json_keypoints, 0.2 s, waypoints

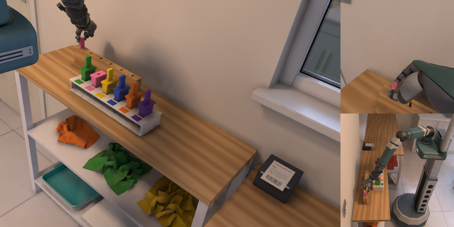R 625 412 132, -2 44 -90, 100 6 0, 10, tips 15 29 124, 15 63 125, 6 43 73. Camera -194 -680 737, 67 46 -58, 64 -75 15
{"arm": {"points": [628.3, 360.0, 240.3, 610.5, 411.6, 132.4, 640.0, 413.3, 132.4], "thumb": [15.3, 28.7, 124.0], "index": [15.5, 63.1, 125.2], "middle": [6.4, 43.5, 73.3]}}

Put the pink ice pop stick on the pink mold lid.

{"arm": {"points": [628.0, 360.4, 265.7, 615.4, 412.1, 157.7, 635.4, 413.2, 157.7], "thumb": [16.2, 45.3, 119.1], "index": [17.3, 47.6, 120.3], "middle": [6.4, 43.5, 70.3]}}
